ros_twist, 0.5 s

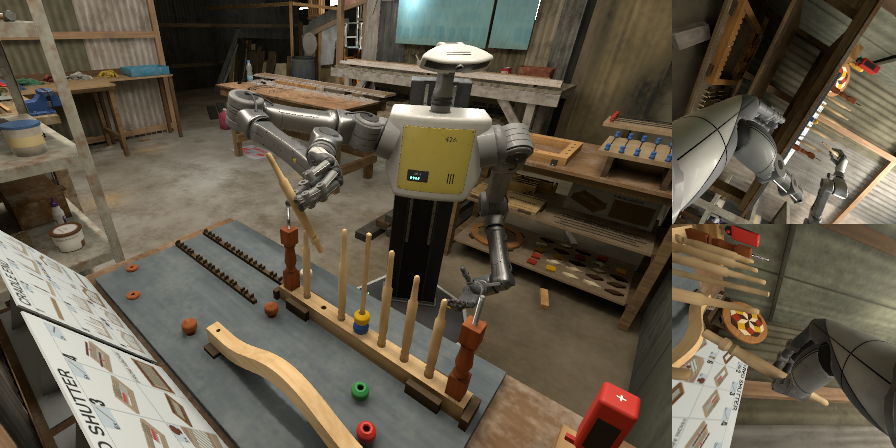R 678 -282 1094, 85 -44 -28, 51 80 31, 13, tips 15 31 135, 26 59 136, 7 60 135, -11 46 60. L 259 138 634, 32 -56 77, -84 22 50, 104, tips 9 10 133, 25 -112 135, 6 -113 135, -11 -113 131. Base. Camera 1275 -97 1395, -86 -16 -49, -20 98 2

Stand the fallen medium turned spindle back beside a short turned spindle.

right_twist: {linear: {x: -0.082, y: 0.072, z: -0.158}, angular: {x: -0.46, y: -0.22, z: 0.35}}
right_gripper: {position: 0.000}
right_thumb: {thumb_x: 0.000, thumb_y: 0.000, thumb_z: 0.000}
right_index: {index_x: 0.000, index_y: 0.000, index_z: 0.000}
right_middle: {middle_x: 0.000, middle_y: 0.000, middle_z: 0.000}
right_ring: {ring_x: 0.000, ring_y: 0.000, ring_z: 0.000}
left_twist: {linear: {x: 0.000, y: 0.000, z: 0.000}, angular: {x: 0.00, y: 0.00, z: 0.00}}
left_gripper: {position: 0.104}
left_thumb: {thumb_x: 0.000, thumb_y: 0.000, thumb_z: 0.000}
left_index: {index_x: 0.000, index_y: 0.000, index_z: 0.000}
left_middle: {middle_x: 0.000, middle_y: 0.000, middle_z: 0.000}
left_ring: {ring_x: 0.000, ring_y: 0.000, ring_z: 0.000}
cmd_vel: {linear: {x: 0.000, y: 0.000}, angular: {z: 0.000}}
